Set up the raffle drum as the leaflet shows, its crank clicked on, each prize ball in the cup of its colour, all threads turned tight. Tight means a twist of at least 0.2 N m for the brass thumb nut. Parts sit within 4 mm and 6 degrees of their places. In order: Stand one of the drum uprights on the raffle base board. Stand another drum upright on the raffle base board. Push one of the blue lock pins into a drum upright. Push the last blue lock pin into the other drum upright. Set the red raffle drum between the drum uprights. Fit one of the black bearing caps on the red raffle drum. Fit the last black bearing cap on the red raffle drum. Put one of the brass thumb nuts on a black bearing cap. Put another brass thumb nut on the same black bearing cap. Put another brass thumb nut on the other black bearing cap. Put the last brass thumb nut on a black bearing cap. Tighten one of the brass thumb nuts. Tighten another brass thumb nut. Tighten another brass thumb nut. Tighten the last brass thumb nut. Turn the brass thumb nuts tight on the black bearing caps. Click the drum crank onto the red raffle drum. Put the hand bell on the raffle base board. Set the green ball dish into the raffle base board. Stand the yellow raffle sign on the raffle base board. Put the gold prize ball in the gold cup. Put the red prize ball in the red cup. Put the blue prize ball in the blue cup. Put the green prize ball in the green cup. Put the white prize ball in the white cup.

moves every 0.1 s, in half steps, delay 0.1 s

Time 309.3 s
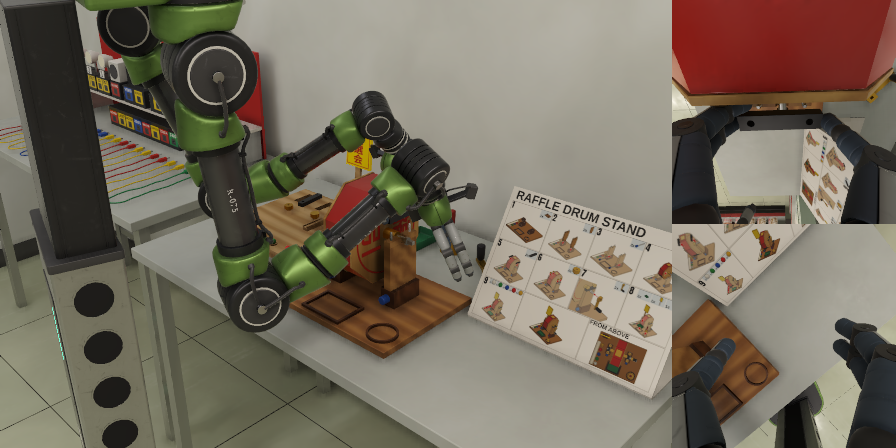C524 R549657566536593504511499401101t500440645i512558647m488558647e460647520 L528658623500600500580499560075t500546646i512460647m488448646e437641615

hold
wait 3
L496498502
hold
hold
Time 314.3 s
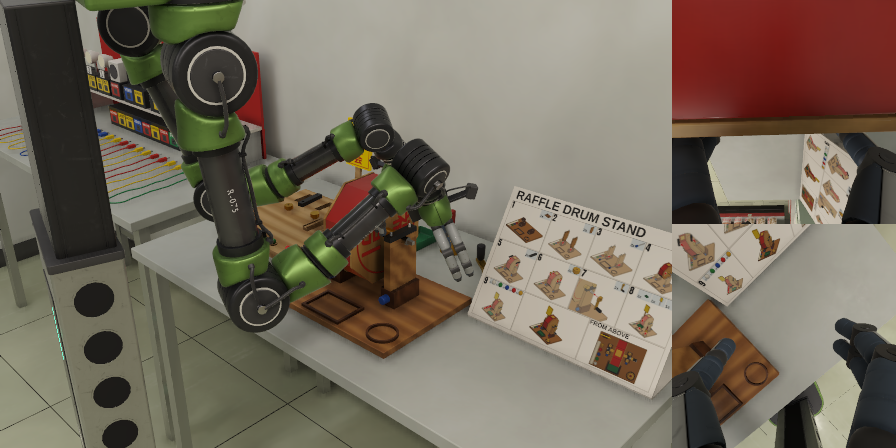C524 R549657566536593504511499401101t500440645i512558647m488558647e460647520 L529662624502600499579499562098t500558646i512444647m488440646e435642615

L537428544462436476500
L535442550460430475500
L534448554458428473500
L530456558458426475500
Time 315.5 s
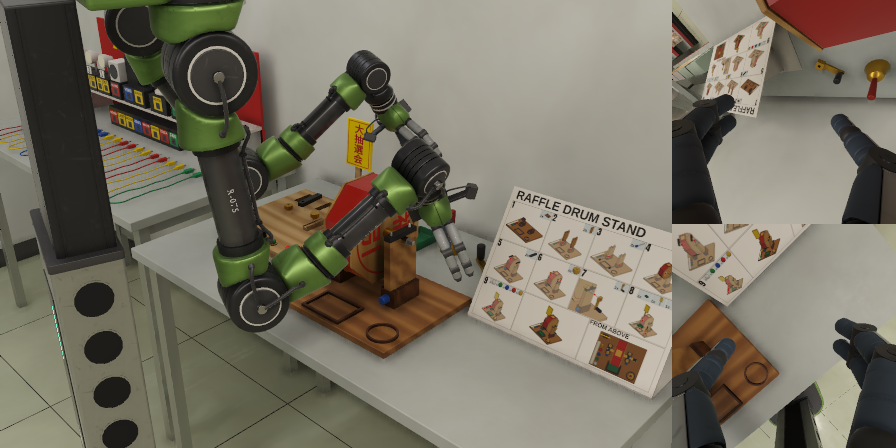C524 R549657566536593504511499401101t500440645i512558647m488558647e460647520 L545638652563574476481544588098t500558646i512443647m488443646e444637629

L502486590461422479500
L498488592463422478500
L492488595463422480500
L488490599463422480500
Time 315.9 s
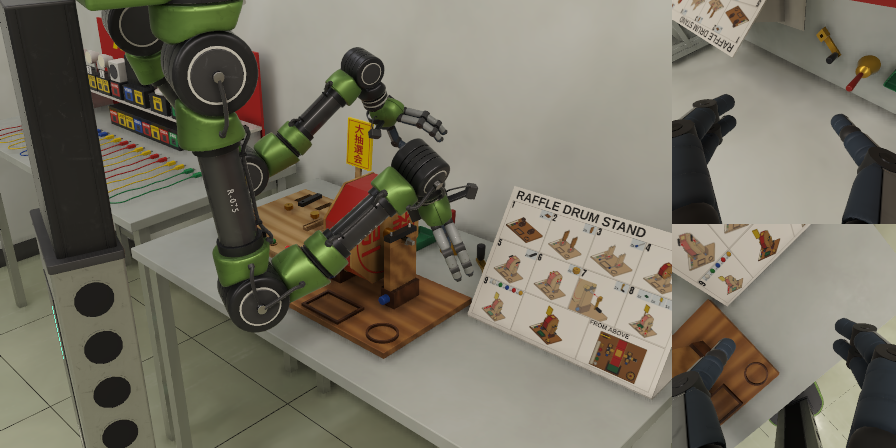C524 R549657566536593504511499401101t500440645i512558647m488558647e460647520 L546636667579561492455566561098t500558646i512443647m488443646e443637633

L486490599463422478500
L483490601465422478500
L479490602464422476500
L477490602464422476500
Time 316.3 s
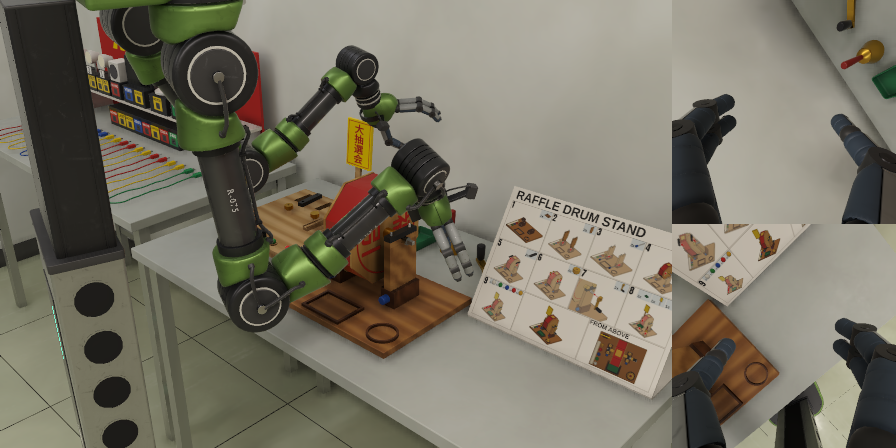C524 R549657566536593504511499401101t500440645i512558647m488558647e460647520 L545634684583552517445581522098t500558646i512443647m488443646e442636637

L472490600464422476500
L470490600466422476500
L467492600466422474500
L464490599466422472500
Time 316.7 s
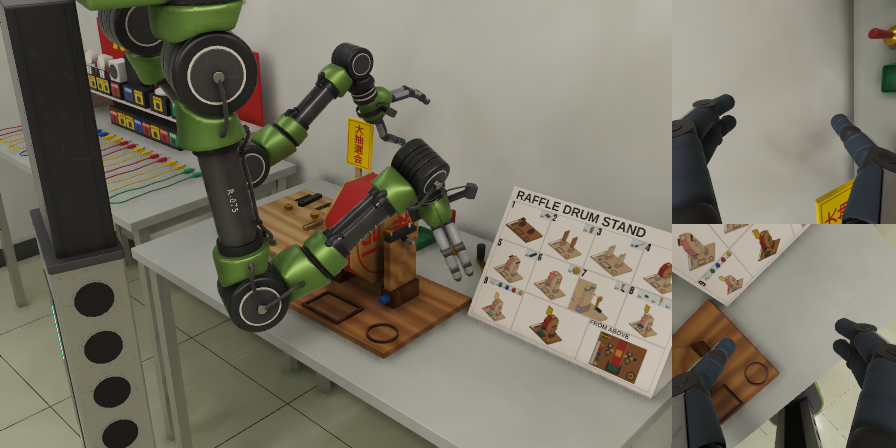C524 R549657566536593504511499401101t500440645i512558647m488558647e460647520 L540633702577547543456588482098t500558646i512443647m488443646e442635641

L462490599466422472500
L460490597466424472500
L458492593464424470500
L456494591464424470500
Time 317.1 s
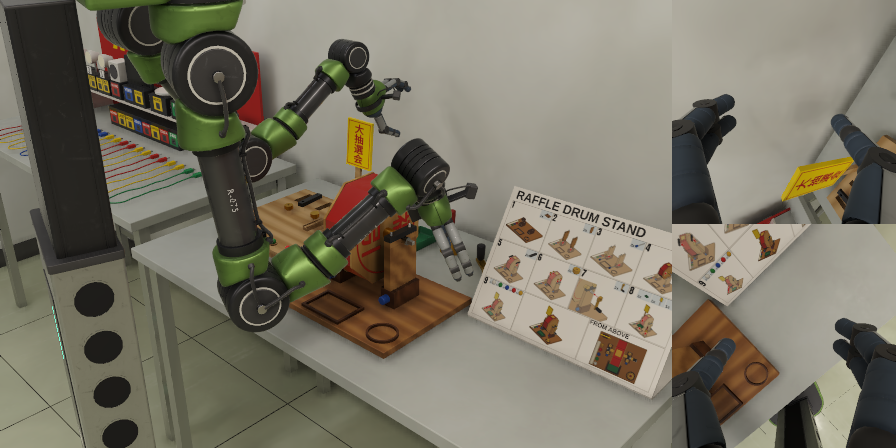C524 R549657566536593504511499401101t500440645i512558647m488558647e460647520 L534631719560547565485586451098t500558646i512443647m488443646e443633646

L456498587464424470500
L453500585466424470500
L451506583464426468500
L449510580464426468500
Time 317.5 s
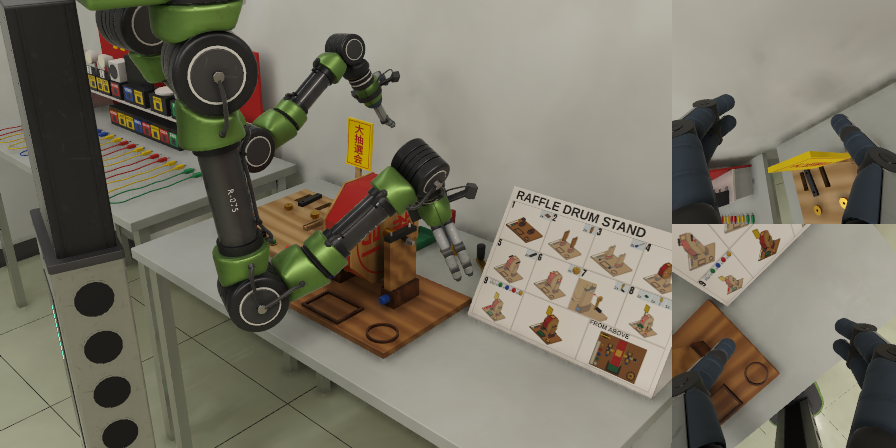C524 R549657566536593504511499401101t500440645i512558647m488558647e460647520 L527631734537553576524573437098t500558646i512443647m488443646e444629653

L447516576464426468500
L445524572464426468500
L444532566462426468500
L442540562462426468500
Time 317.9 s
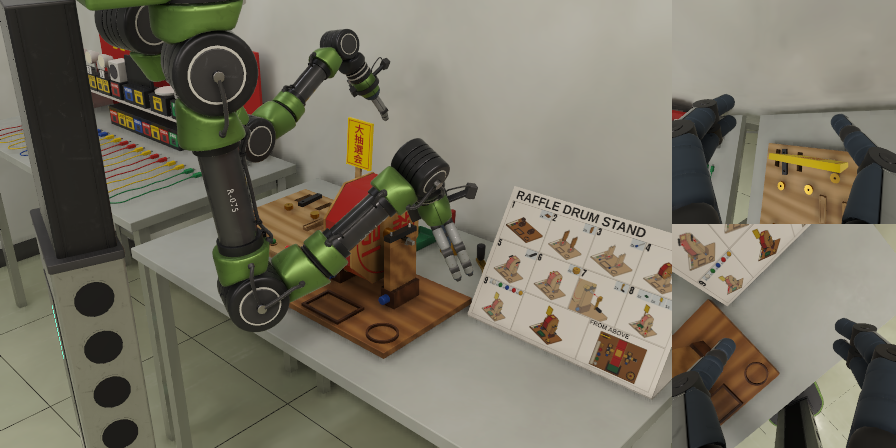C524 R549657566536593504511499401101t500440645i512558647m488558647e460647520 L518634747515564575563552442098t500558646i512443647m488443646e444626659

L440550558460426469500
L437560552460428471500
L435568548460428471500
L433578541460428471500
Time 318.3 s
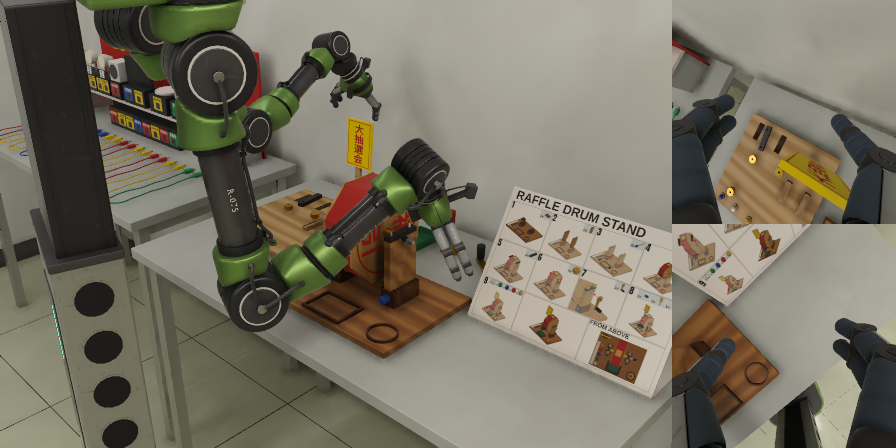C524 R549657566536593504511499401101t500440645i512558647m488558647e460647520 L508643757499579561590528466098t500558646i512443647m488443646e442623666

L430588535460426473500
L428598527460426473500
L425606521462426474500
L423614511464428476500
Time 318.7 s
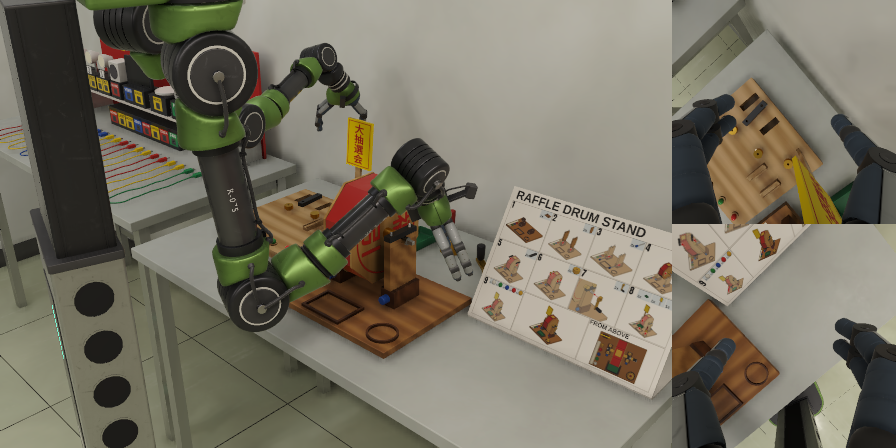C524 R549657566536593504511499401101t500440645i512558647m488558647e460647520 L496657764491592539600508503098t500558646i512443647m488443646e437622670

L422618505466432478500
L426616497469436480500
L431610490473442482500
L441596488477450485500
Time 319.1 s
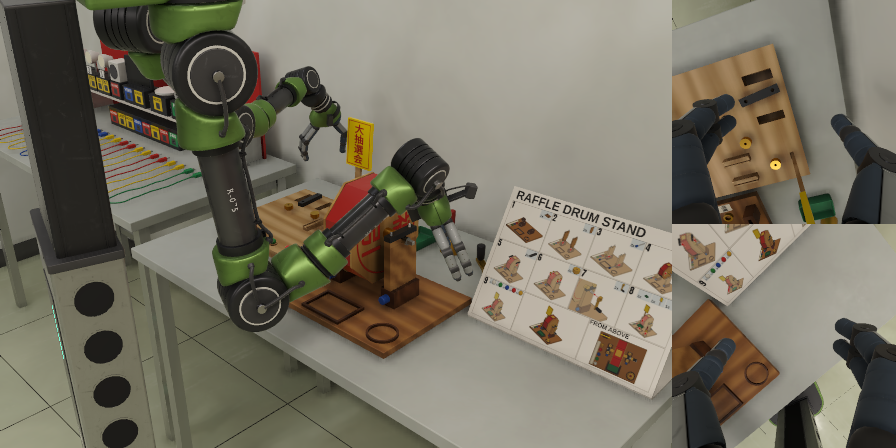C524 R549657566536593504511499401101t500440645i512558647m488558647e460647520 L484677765493599516591500541098t500558646i512443647m488443646e431624672

L451580487481458489500
L467552488489474493500
hold
hold
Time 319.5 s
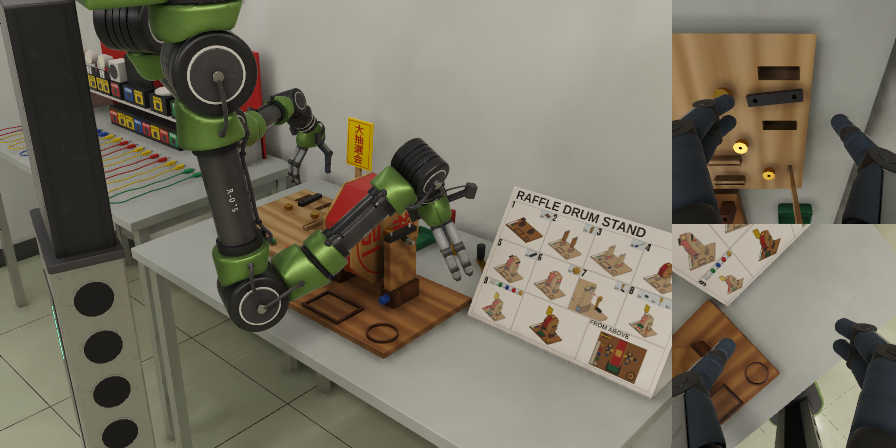C524 R549657566536593504511499401101t500440645i512558647m488558647e460647520 L475692763498600503578500563098t500558646i512443647m488443646e427625672

L498498496500498500500
hold
hold
hold
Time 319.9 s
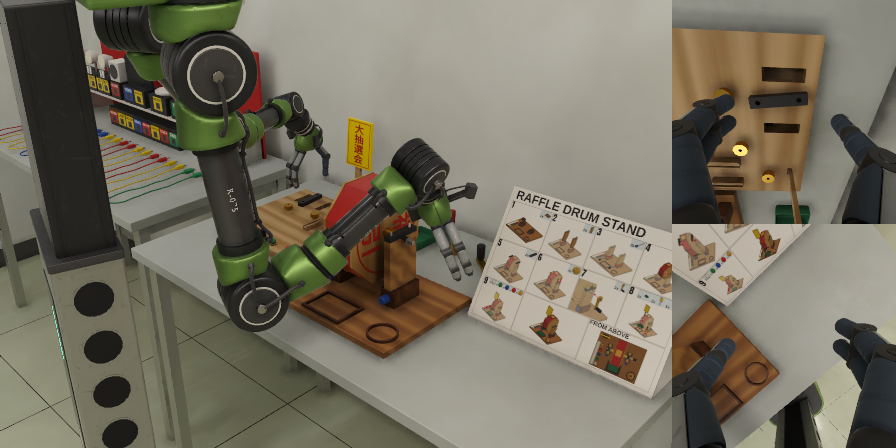C524 R549657566536593503511499401101t500440645i512558647m488558647e460647520 L474693762499600502576500565098t500558646i512443647m488443646e427626671

L494510496498496498500
L488518493496490498500
L486518493
L492510495498494498500
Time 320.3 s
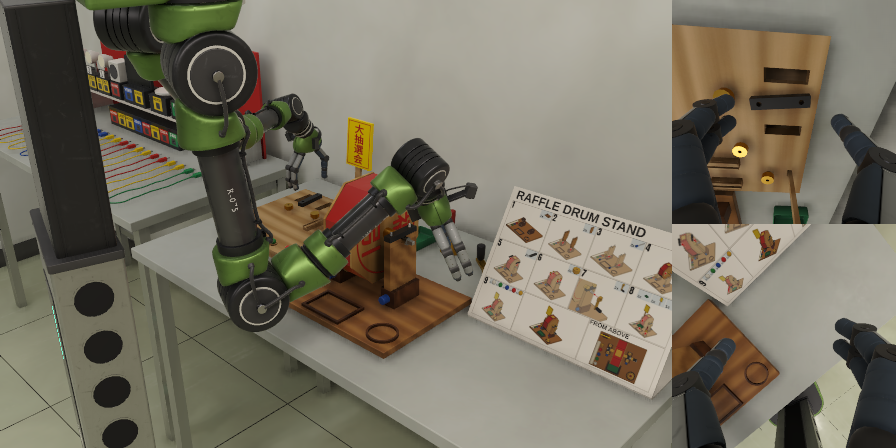C524 R549657566536593503511499401101t500440645i512558647m488558647e460647520 L473695762499600500574500567098t500558646i512443647m488443646e427626671

hold
L498498498
hold
hold
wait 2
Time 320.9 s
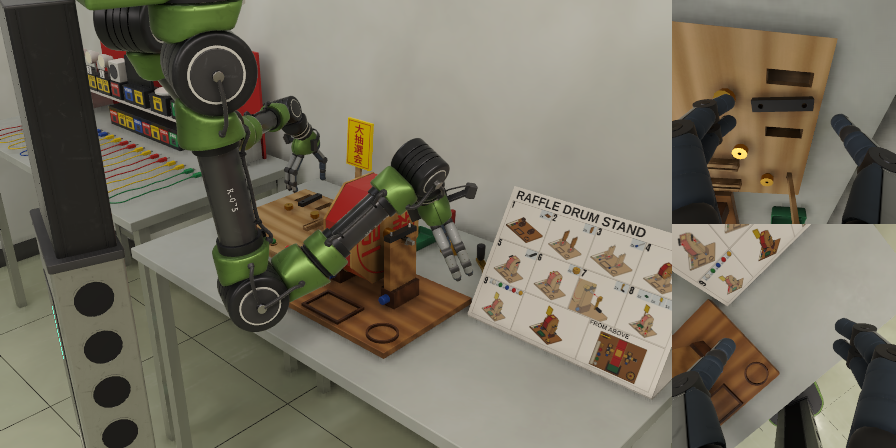C524 R549657566536593503511499401101t500440645i512558647m488558647e460647520 L473696762500600500573500568098t500558646i512443647m488443646e426626671

L500496494
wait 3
L500498498
hold
hold
L500504498t500497500i500502500m500503500
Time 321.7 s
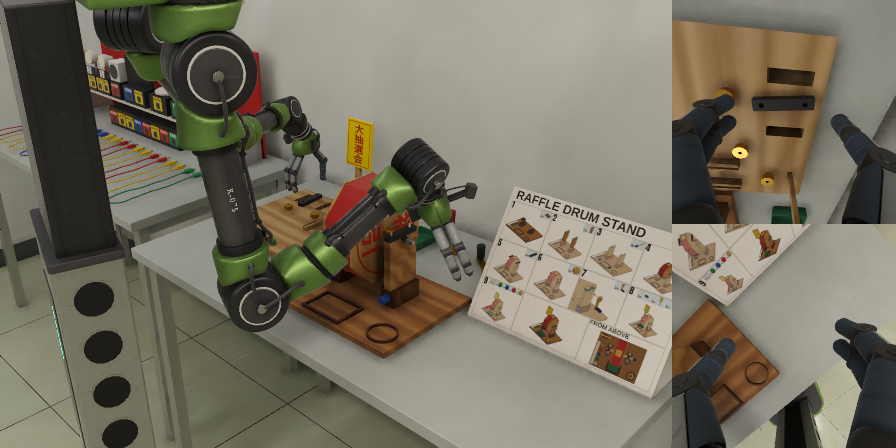C524 R549657566536593503511499401101t500440645i512558647m488558647e460647520 L473696762500600500573500568098t500558646i512443647m488443646e426626671

L500512498t500487501i500509501m500510501
L500520498t500496500i500503500m500504500
L502526498t500501500i500500499m500499500
L502528498t500505499i500497499
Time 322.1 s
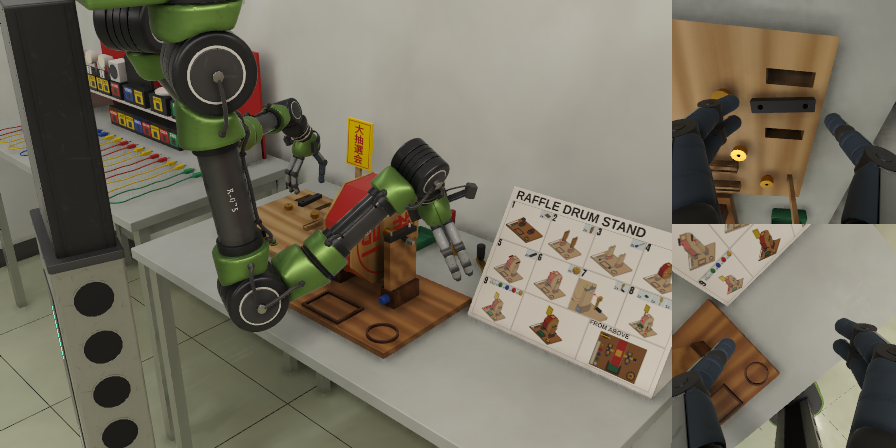C524 R549657566536593503511499401101t500440645i512558647m488558647e460647520 L473698762500600500573500568085t500550646i512448647m488449647e426626671

L500530496
L500530496m500499500
L500526496
L500522498
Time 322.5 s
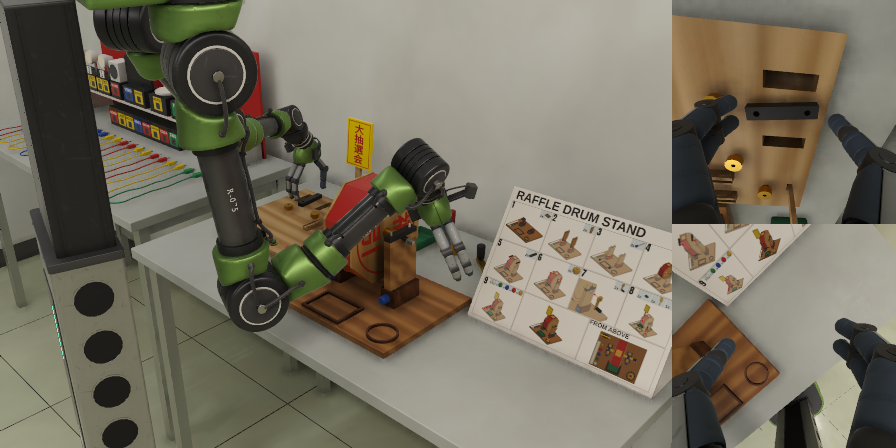C524 R549657566536593503511499401101t500440645i512558647m488558647e460647520 L473703762500600500573500568092t500555645i512446646m488445647e427624673

L500518498
L500514498
L498510498
L498504498
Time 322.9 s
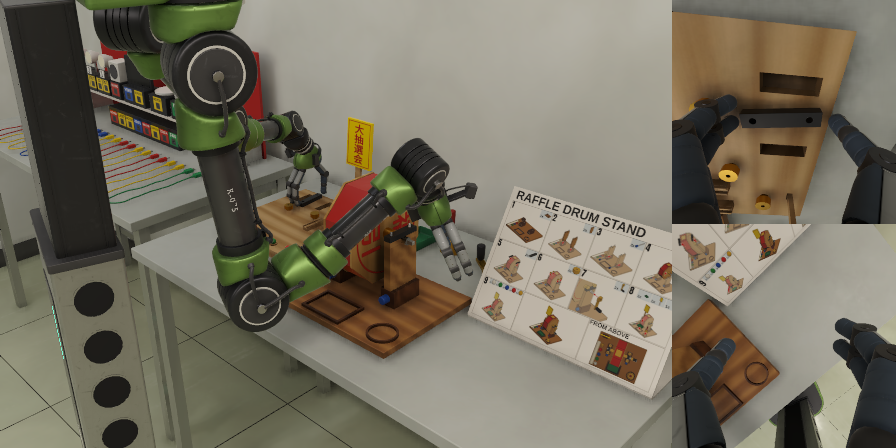C524 R549657566536593503511499401101t500440645i512558647m488558647e460647520 L473707762500600500573500568093t500555645i512446646m488445647e428623674

hold
hold
hold
L500498496t500494500i500506500m500505500
hold
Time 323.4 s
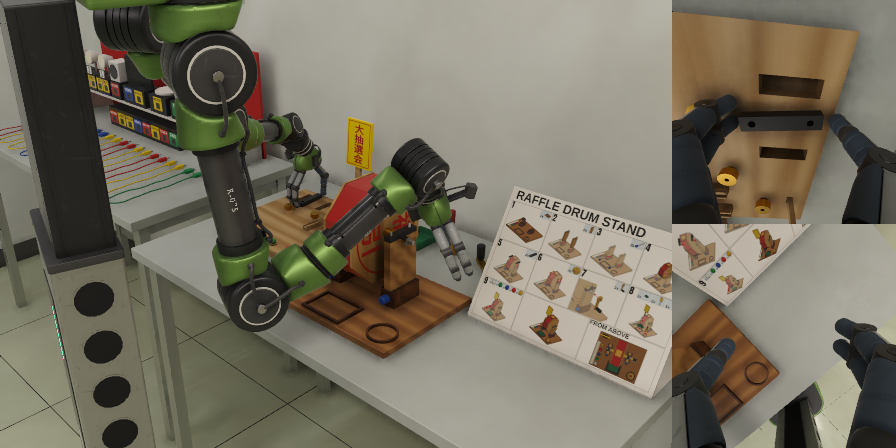C524 R549657566536593503511499401101t500440645i512558647m488558647e460647520 L473708762500600500573500568092t500555645i512446646m488445647e428622675

Lt500494500i500506500
Lt500495500i500506500m500505500
Lm500505500
Lt500492500i500506500m500506500
Lt500476497i500516499m500519499
